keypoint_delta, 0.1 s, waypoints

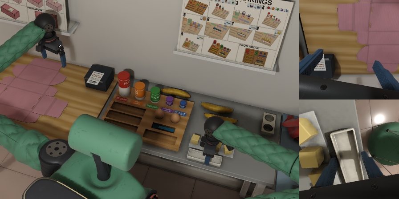R 268 1334 903, 0 100 0, -31 0 -95, 54. L -446 1115 1298, 0 100 0, -85 0 52, 110. Camera 1359, 0 73 68, 100 -1 0

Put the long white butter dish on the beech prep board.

R500499501487501460512501536 L500500500500501500500500500
